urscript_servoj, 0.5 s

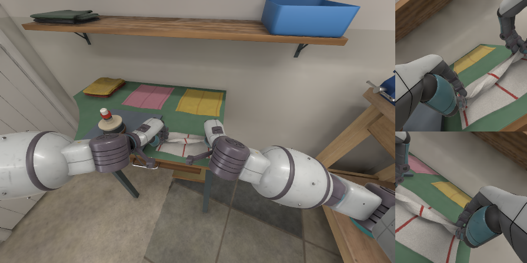R joints 80 39 -66 135 0 -91 70, 651 -35 781, 40 2 -92, 92 5 40, 0, tips 22 52 151, 29 71 154, 6 68 152. L joints 101 67 -88 137 8 -58 79, 651 165 780, 39 -10 -91, -88 23 -40, 0, tips 23 -52 151, 30 -70 154, 6 -65 152. Torso joints 288. Base. Head 2 46. Camera 256 3 1239, 69 2 -72, 3 -100 0
servoj([1.3893, 0.6798, -1.1505, 2.3582, 0.0009, -1.5817, 1.2203]) # right
rq_move(255) # right
set_thumb([0.022, 0.052, 0.151]) # right
set_index([0.029, 0.071, 0.154]) # right
set_middle([0.006, 0.068, 0.152]) # right
servoj([1.7658, 1.1704, -1.5439, 2.3978, 0.1402, -1.0102, 1.3803]) # left
rq_move(255) # left
set_thumb([0.023, -0.052, 0.151]) # left
set_index([0.030, -0.070, 0.154]) # left
set_middle([0.006, -0.065, 0.152]) # left
set_torso([0.288])
set_base([0.000, 0.000, 0.0000])
set_head([0.0346, 0.8021])

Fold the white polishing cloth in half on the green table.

servoj([1.4114, 0.6600, -1.1116, 2.3721, 0.1191, -1.6496, 1.1968]) # right
rq_move(222) # right
set_thumb([0.022, 0.040, 0.153]) # right
set_index([0.029, 0.075, 0.154]) # right
set_middle([0.005, 0.075, 0.155]) # right
servoj([1.8247, 1.1697, -1.5346, 2.4067, 0.3124, -1.0430, 1.3055]) # left
rq_move(227) # left
set_thumb([0.021, -0.041, 0.153]) # left
set_index([0.030, -0.074, 0.154]) # left
set_middle([0.006, -0.073, 0.155]) # left
set_base([0.000, 0.000, 0.0001])
